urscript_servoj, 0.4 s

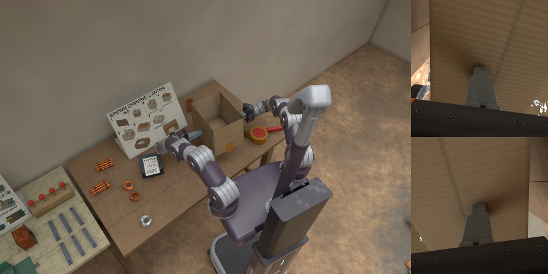R joints 22 66 37 38 -107 -103 -44, 521 -148 194, 1 100 -1, -16 -1 -99, 0. L joints 12 61 47 33 -100 -98 -41, 523 63 195, -3 -100 0, 19 0 98, 0. Torso joints 768. Base. Camera -430 518 1494, 55 -28 -78, -47 -88 -1
servoj([0.3808, 1.1556, 0.6374, 0.6657, -1.8664, -1.7899, -0.7617]) # right
rq_move(255) # right
servoj([0.2058, 1.0714, 0.8191, 0.5689, -1.7526, -1.7178, -0.7123]) # left
rq_move(255) # left
set_torso([0.768])
set_base([0.000, 0.000, 0.0000])

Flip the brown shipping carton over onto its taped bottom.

servoj([0.3672, 1.0929, 0.7017, 0.6609, -1.9681, -1.6191, -0.9411]) # right
rq_move(254) # right
servoj([0.1889, 1.0209, 0.8700, 0.5506, -1.8705, -1.5615, -0.8774]) # left
set_base([0.000, 0.000, 0.0002])
